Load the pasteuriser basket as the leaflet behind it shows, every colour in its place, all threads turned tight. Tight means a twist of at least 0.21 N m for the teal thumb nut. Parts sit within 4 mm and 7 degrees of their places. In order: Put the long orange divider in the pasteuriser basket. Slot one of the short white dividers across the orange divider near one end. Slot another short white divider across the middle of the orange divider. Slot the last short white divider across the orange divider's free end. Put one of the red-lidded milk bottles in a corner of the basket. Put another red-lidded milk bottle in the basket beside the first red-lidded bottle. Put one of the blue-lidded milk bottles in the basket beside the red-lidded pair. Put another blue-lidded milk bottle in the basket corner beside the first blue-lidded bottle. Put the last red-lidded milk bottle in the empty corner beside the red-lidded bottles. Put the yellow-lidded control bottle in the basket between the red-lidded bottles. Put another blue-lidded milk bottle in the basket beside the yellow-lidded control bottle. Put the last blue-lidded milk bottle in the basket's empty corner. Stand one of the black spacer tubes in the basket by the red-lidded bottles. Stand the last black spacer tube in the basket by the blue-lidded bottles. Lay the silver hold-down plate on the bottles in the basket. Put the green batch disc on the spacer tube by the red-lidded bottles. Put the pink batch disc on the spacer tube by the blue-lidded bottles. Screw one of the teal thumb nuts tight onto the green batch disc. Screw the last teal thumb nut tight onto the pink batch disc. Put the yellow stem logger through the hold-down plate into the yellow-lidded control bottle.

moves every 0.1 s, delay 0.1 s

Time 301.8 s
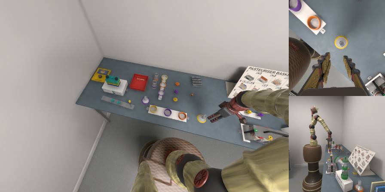C562 R620679310501600500584499554040e570535256

R443500513501495501500
R444500513501495501500
R444499514501495502500
R444500515500494502500
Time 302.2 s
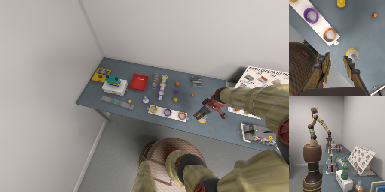C562 R597680315502600500580498560040e562534253

R444500515500494502500
R444500514501495501500
R443499514501495502500
R443500513500495502500
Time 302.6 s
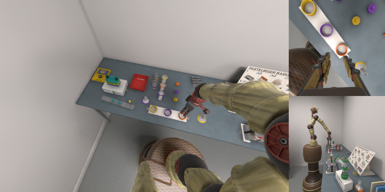C562 R574680321502600500575498566040e556533252

R444500514500495502500
R444500514500495502500
R444499515501494502500
R444499515501494502500
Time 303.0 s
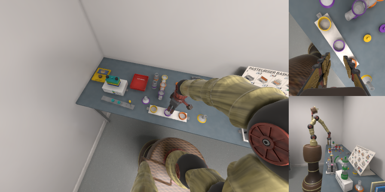C562 R551681327502600499570499571040e552534256

R443500514501495502500
R443499515500495502500
R443500515500495501500
R443499515500495501500
